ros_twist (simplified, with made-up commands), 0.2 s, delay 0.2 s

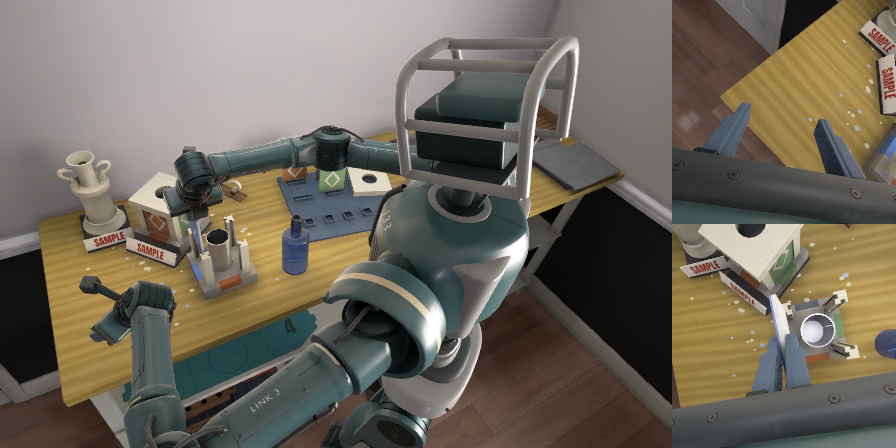R 564 86 246, 38 -21 -90, -49 -87 0, 6. L 534 354 181, 64 5 -76, 8 -100 0, 70. Base. Camera -35 585 968, 31 -64 -70, -86 -51 9

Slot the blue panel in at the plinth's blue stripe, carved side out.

right_twist: {linear: {x: 0.000, y: 0.004, z: -0.028}, angular: {x: 0.00, y: 0.00, z: 0.00}}
right_gripper: {position: 0.006}
left_twist: {linear: {x: 0.000, y: 0.000, z: 0.000}, angular: {x: 0.00, y: 0.00, z: 0.00}}
left_gripper: {position: 0.070}
cmd_vel: {linear: {x: 0.000, y: 0.000}, angular: {z: 0.00}}
